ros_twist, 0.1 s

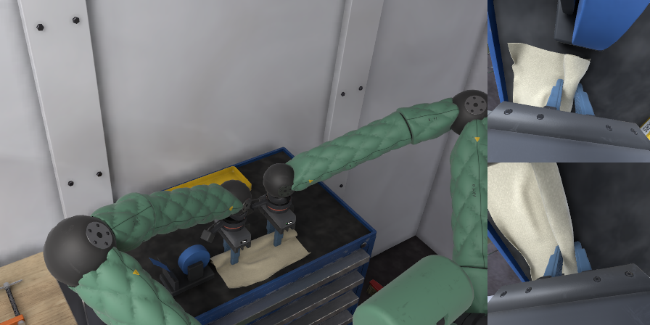R 608 -68 15, 0 0 -100, 100 0 0, 23. L 608 69 15, 0 0 -100, 100 0 0, 23. Base. Camera -258 606 1148, 66 -42 -62, -51 -86 4

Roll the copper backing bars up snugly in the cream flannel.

right_twist: {linear: {x: 0.025, y: 0.000, z: 0.078}, angular: {x: 0.00, y: 0.00, z: 0.00}}
right_gripper: {position: 0.013}
left_twist: {linear: {x: 0.025, y: 0.000, z: 0.079}, angular: {x: 0.00, y: 0.00, z: 0.00}}
left_gripper: {position: 0.000}
cmd_vel: {linear: {x: 0.000, y: 0.000}, angular: {z: 0.00}}
